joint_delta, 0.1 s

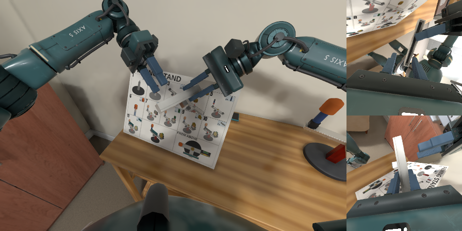R joints 92 58 -77 114 -58 57 -86, 426 -88 277, 9 78 -62, 64 43 63, 23. L joints 92 16 -72 63 -47 104 12, 443 0 297, -58 -47 -67, -51 -43 74, 42. Torso joints 355. Base. Head -6 43. Camera 112 -8 488, 73 -7 -68, -10 -100 0

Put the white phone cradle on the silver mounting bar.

R482448500476487484456477 L498501499502499498499500 T501 B500500500 E501500
